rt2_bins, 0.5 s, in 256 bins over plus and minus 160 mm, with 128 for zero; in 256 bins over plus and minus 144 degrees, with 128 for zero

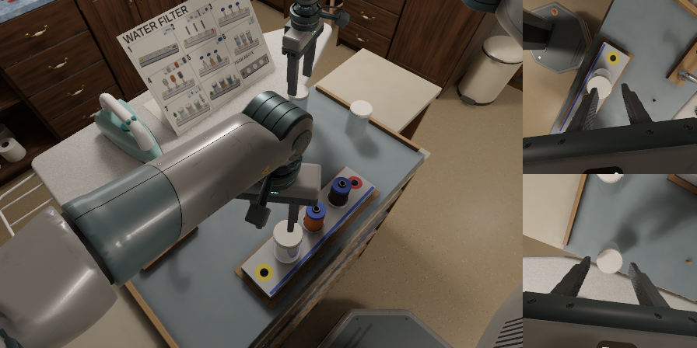R 738 -262 141, 0 0 -100, -24 97 0, 76. L 480 102 190, 0 0 -100, 79 61 0, 46. Base. Camera 303 285 738, 41 -37 -83, -70 -71 -3

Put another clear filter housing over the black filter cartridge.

0 128 129 128 128 128 128 103 192 190 123 128 128 142 170 128 128 128
